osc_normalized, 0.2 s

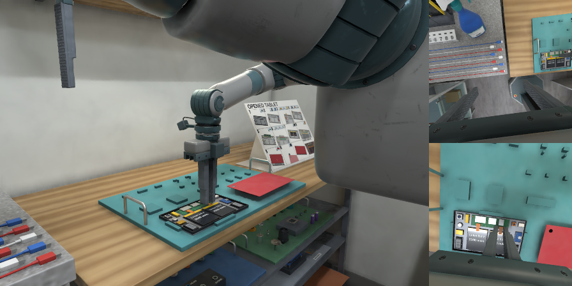R 483 -66 37, 0 0 -100, -3 -100 0, 15. L 439 367 349, 0 0 -100, 0 -100 0, 128. Base. Camera -35 497 345, 65 -74 -20, -75 -66 0

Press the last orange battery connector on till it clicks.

[-0.003, -0.003, 0.002, 0.000, 0.000, 0.000, 1.00, 0.000, 0.000, 0.000, 0.000, 0.000, 0.000, -1.00, 0.000, 0.000, 0.000]
